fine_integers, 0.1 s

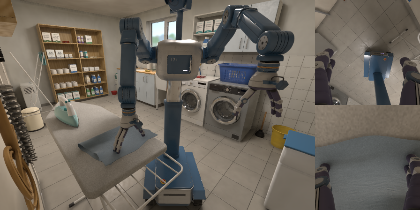R 564 -267 893, 0 0 -100, 78 -63 0, 126, tips 0 -83 142, 12 82 143, -12 81 143. L 658 225 1090, 0 0 -100, 0 -100 0, 126, tips 0 75 145, 12 -74 147, -12 -74 147. Camera 1152 -136 1296, -94 -1 -34, -1 100 0
56394,-26670,89326,28309,13516,14,12610,0,-8324,14172,1151,8160,14323,-1151,8135,14343,65837,22496,108965,-31411,-4,36,12610,0,7515,14544,1151,-7409,14653,-1152,-7409,14653

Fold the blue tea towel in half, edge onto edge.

55994,-27493,91111,28233,13579,174,12610,0,-8165,14260,1152,8084,14366,-1152,8055,14383,65947,22507,108904,-31412,-4,20,12610,0,7515,14544,1151,-7409,14653,-1151,-7409,14653
